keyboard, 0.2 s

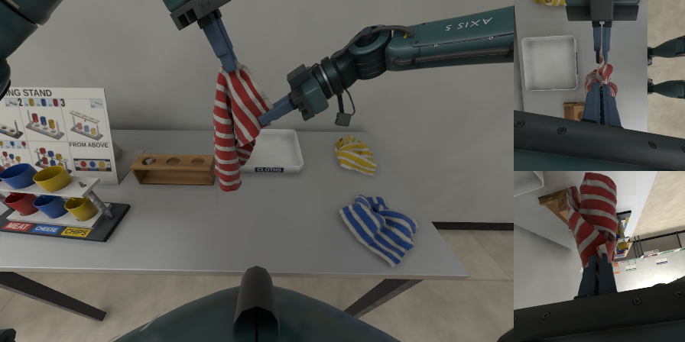R 18 197 378, -81 58 6, -6 1 -100, 2. L -48 93 383, 39 92 1, -26 12 -96, 2. Base. Head 0 43. Camera 478, 0 68 73, 100 0 0

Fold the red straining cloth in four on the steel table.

R> d7 r3 w6 q1 l4 x1 L> d1 f2 w5 q1 l3 x2
